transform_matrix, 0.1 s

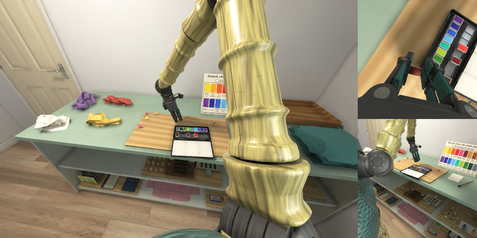R 655 -497 81, -16 -30 -94, -86 52 -2, 29. Base. Head -40 36. Camera 118 -57 573, 62 -52 -59, -64 -77 0
matrix: -0.491 -0.856 -0.160 0.655 -0.803 0.516 -0.298 -0.497 0.338 -0.017 -0.941 0.081; gripper: 0.029
base: 0.000 0.000 0.000
head: -0.697 0.628

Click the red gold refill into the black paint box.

matrix: -0.539 -0.822 -0.186 0.603 -0.772 0.570 -0.281 -0.508 0.337 -0.008 -0.942 0.081; gripper: 0.018
